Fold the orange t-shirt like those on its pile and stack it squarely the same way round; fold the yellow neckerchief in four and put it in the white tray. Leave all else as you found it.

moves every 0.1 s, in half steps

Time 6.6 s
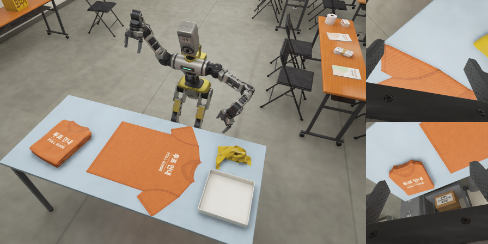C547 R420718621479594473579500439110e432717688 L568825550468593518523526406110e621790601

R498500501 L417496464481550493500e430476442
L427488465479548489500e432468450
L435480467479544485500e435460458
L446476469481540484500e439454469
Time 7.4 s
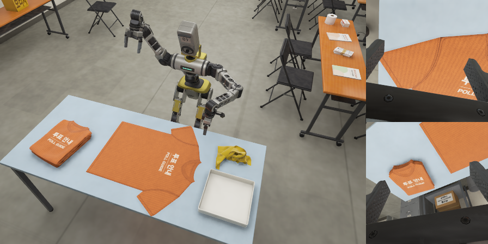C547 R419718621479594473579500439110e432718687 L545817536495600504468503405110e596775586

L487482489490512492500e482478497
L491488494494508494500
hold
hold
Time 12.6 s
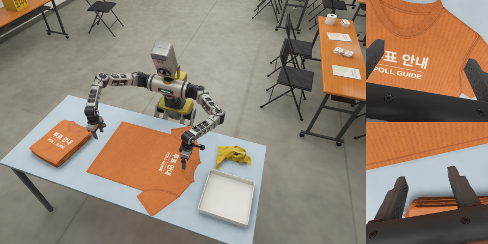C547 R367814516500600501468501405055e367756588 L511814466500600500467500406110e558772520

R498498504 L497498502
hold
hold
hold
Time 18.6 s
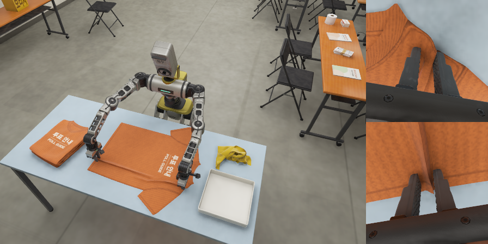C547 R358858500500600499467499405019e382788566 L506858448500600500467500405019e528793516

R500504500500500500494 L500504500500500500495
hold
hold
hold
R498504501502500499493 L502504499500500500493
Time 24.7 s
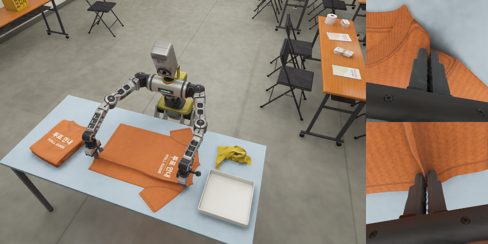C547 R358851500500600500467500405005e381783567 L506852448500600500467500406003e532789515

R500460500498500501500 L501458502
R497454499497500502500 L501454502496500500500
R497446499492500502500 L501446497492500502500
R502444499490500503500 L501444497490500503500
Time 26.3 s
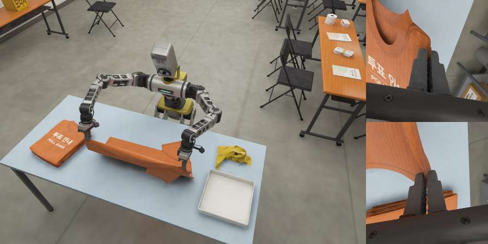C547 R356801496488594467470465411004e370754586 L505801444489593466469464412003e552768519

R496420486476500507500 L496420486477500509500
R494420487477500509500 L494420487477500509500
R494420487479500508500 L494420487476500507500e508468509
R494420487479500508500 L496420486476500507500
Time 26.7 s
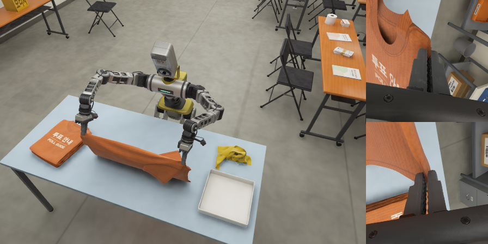C547 R355784493483586451472449419004e369749591 L504784441483586451472449419003e555763521

R494418487476500507500 L496418486477500509500
R494418487476500507500e507474515 L496420486477498509500
R496420486479500508500 L495420489479498508500
R497426488481502507500 L495426489480500505500
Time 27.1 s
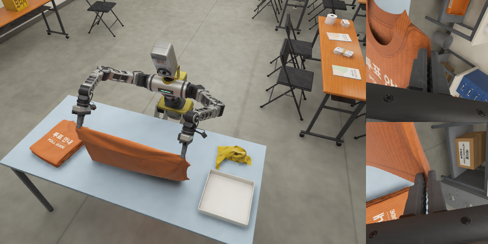C547 R354766490479576438475435428004e371744594 L503766439479576438476435428003e555758523

R495436489483502506500 L496434486483500506500
R494440487485500507500 L494438487484500505500
R494438487485500507500 L495438489484500505500
R495438489484500505500 L497440488484500505500
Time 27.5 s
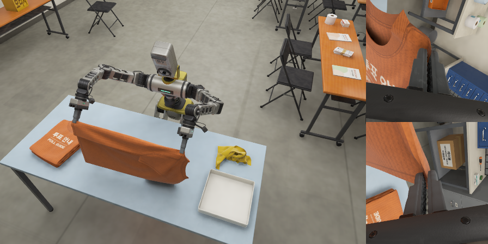C547 R353753487476567430478426437004e373742593 L502753436476567430478426437003e552754524

R497438490484500505500 L497438488484500505500
R495438489485500507500 L495438489484500505500
R495438489485500507500 L495438489483500506500e487476506
R495438489485500507500 L498438489484500508500e485474507
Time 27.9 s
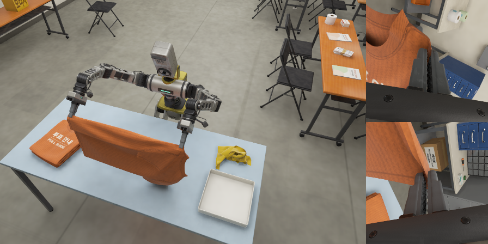C547 R353740485473558423481419445004e376739592 L501740433473558423481418446003e549750525

R495438489484500505500 L497438490485500507500e481474507
R495438489484500505500 L495438489484500505500e477478505
R495444491485500507500 L495442489484498505500
R499464494490500503500 L499464494490498503500
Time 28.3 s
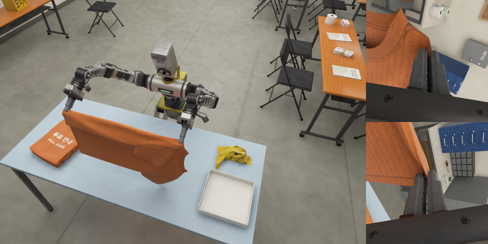C547 R352727483472548417485412454004e379737589 L501727431471548417484412454003e544745526

hold
hold
hold
R498500501
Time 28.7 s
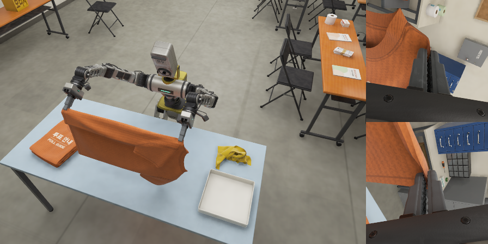C547 R352725482472547416485412456004e380737589 L500725431471547416485412456003e544744526

hold
hold
hold
hold
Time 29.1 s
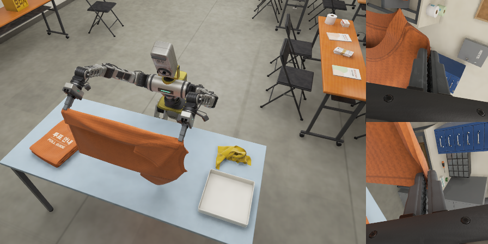C547 R352725482471547416485412456004e380737589 L500725431471547416485412456003e544744526

hold
hold
hold
hold
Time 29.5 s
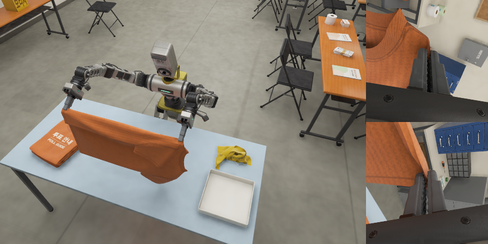C547 R352725482471547416485412456004e380737589 L500725431471547416485412456003e544744526

hold
hold
hold
hold
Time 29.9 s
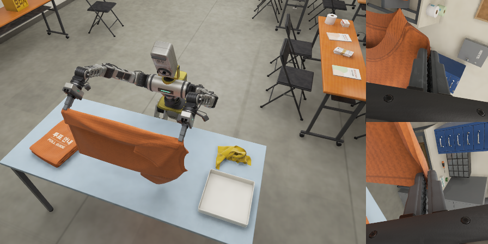C547 R352725482471547416485412456004e380737589 L500725431471547416485412456003e544744526

hold
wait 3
R501516506 L503516505
R503534510 L503534510
R503542512 L506542513
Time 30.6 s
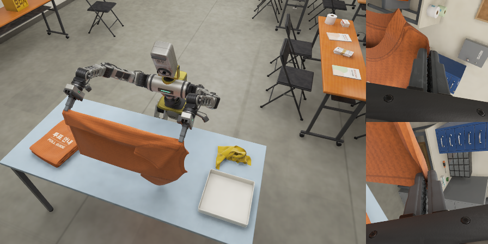C547 R352729483471547416485412456004e377738592 L501729432472547416485412456003e548747526

R505540516 L505542516
R509536527502500499500 L510536524502500499500
R513532537504500500500e479500546 L514532534504500500500
R513528541504500500500 L516528542504502500500
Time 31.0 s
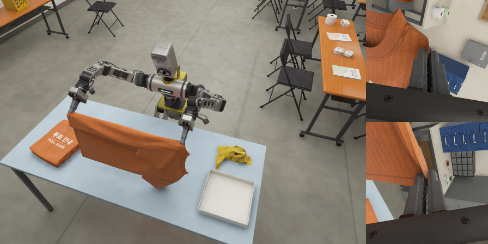C547 R354737489471548417485412455004e371739601 L503737437472548417485412455003e558752527

R516528542505500497500 L514528543503502498500
R515530540505500497500 L513528541505500497500
R513528541504500500500 L515528540506500499500
R514528543506500499500 L515528540504500500500
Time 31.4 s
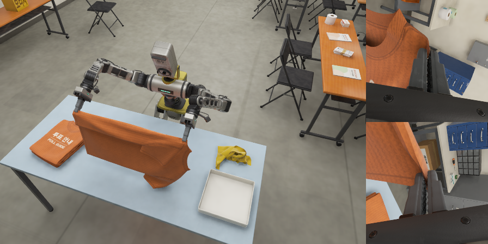C547 R357743498472551419484414452004e367741610 L506743446472551419483414452003e566756529

R516530542 L516530542504500500500e536510518
R515532540505500497500 L516532542505500497500
R513534541508500498500 L514532543507500496500
R514534543508500498500 L514534543508500498500
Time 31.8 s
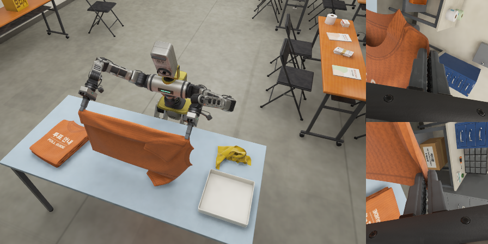C547 R360749506473554421482416448004e363744617 L509749455473554420482416449003e574759533

R515536545508500498500e483526529 L516536542508500498500
R515534545505500497500 L516536542506500499500
R516534542507500496500 L516534542506500499500
R516534542508500498500 L514534543508500498500
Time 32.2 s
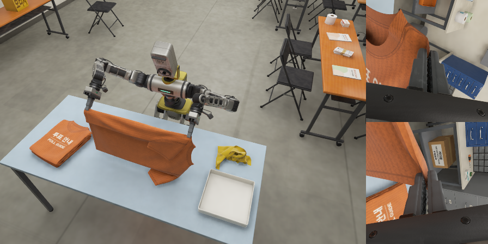C547 R363757516474559423481419445004e360749624 L512757464474558423481419445003e580763537

R516536542508500498500 L514536543508500498500
R514538543506500499500e484534524 L514538543506500499500
R514540543506500499500e484538524 L516540542506500499500
R513542541 L516542542505500497500
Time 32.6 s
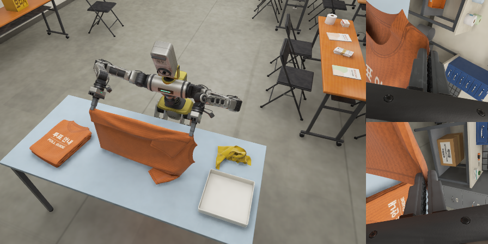C547 R366765525475562426480422441004e357756629 L515765474474562426480422441003e586766541

R515542540503500498500 L516542542505500497500
R514540543505500497500 L516540542
R514540543506500499500 L514540543504500500500
R516542542506500499500 L514542543506500499500
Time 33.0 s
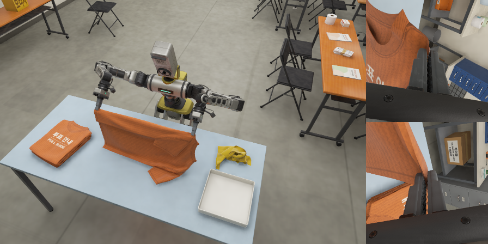C547 R370774534475565428479424439004e355763635 L518774483475564427479423439003e592771547

R514540538 L514540538506500499500
R508524525503500498500 L510526524503500498500
hold
R500502500
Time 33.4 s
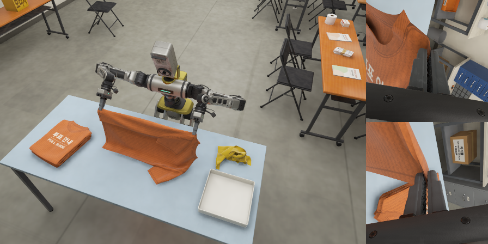C547 R371779540476567430478426437004e354768639 L520780488476566429478425437003e594774551

hold
hold
hold
hold
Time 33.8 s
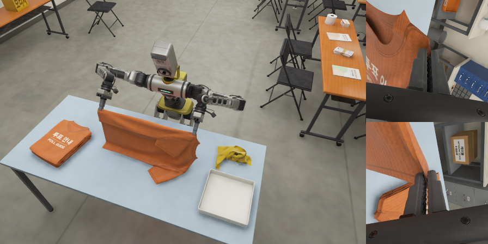C547 R371780540476567430478426437004e354768639 L520780488476567429478425437003e594774551

B499500500
R499498498 L499500498
R500498496 L499498494 B498500500
R498500492 L498500492 B496500500
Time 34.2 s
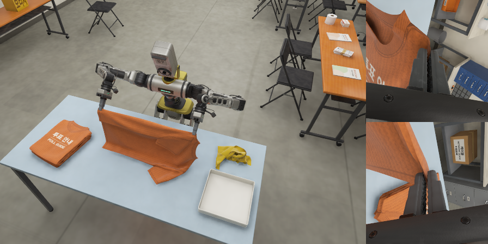C547 R371779539476567430478426437004e354768639 L520779488476566429478425437003e594774551

R497500490 L497500490 B495500500
R495500491 L497500490 B494500500
R494500487 L494500487 B493500500
R494500483 L495500484 B492500500
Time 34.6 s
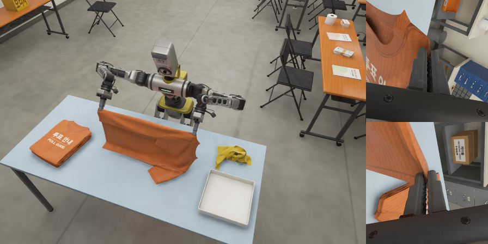C547 R371780539476567430478426437004e355766640 L520780488476567429478425437003e594773552

R494498483 L494498483 B491500500
R493500481 L493500481 B490500500
R492500479 L492498479 B489500500
R491500477 L493498476 B488500500
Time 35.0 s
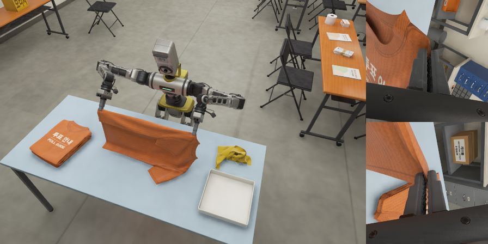C547 R371780539476567430478426437004e357764641 L520779488476567429478425437003e594772553

R490500476 L492500475e489486490 B487500500
R492498475e505480485 L492500475e489488490 B486500500
R491498473 L491498473500500500500 B486500500
R490498471 L490500471 B485500500
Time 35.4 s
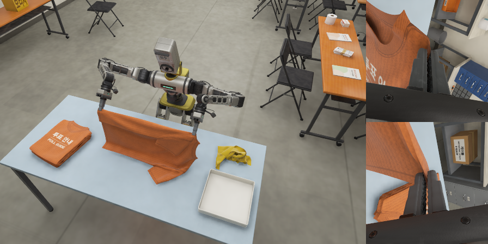C547 R371779539476567430478426437004e359761643 L520779488476567430478426437003e593770556

R489502470 L489500470 B484500501
R489498470 L489500470 B484500501
R489498470 L490500468 B484500500
R487500468 L489500467 B483500500
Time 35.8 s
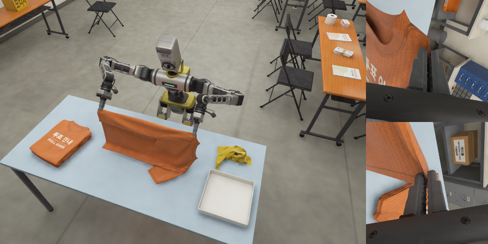C547 R371779538476567430478426437004e362758644 L520780487476567430478426437003e592769559

R487500468 L487498468 B483500500
R487498468 L490498468 B483500500
R489500467 L489500467 B483500500
R487500468 L488500465 B483500500
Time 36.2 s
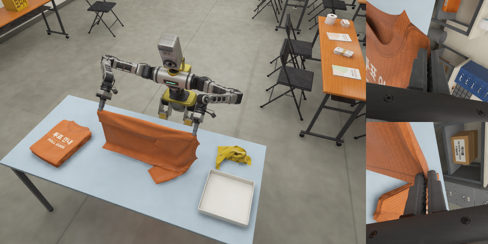C547 R371780538476567430478426436004e366756646 L520780487476567430478426437003e590768562

R487498468 L487498468 B483500500
R487498468 L487500468 B483500500
R489500467e508488474 L489500467 B483500501
R487500468e509486473 L490498468 B483500501
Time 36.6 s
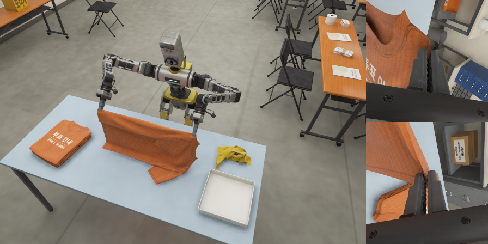C547 R371779538476567430478426437004e370754647 L520780487476567430478426437003e588767565

R489500470 L491498470 B484500500
R490500471 L490500471 B484500500
R490500471 L489500470 B485500500
R491498473 L491500473 B486500500
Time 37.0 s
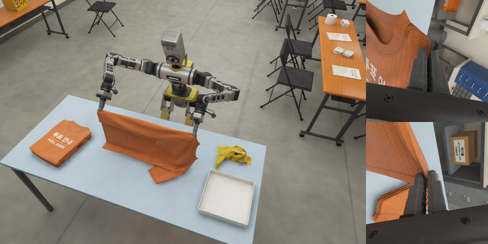C547 R371780538476567430478426437004e374752647 L520780487476567430478426437003e586767569

R489498474 L492500475 B487500500
R490500476 L492500475 B487500500
R491500477 L491498477 B488500500
R492498479 L492498479 B489500500
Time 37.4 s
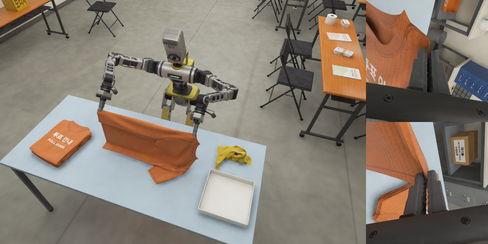C547 R371780538476567430478426437004e377752648 L520779487476567430478426437003e584766571

R493500481 L493500481e484492493 B490500500
R494500483 L494500483e488492496 B490500500
R493498485 L495498484 B492500500
R494498487 L497500488 B493500500
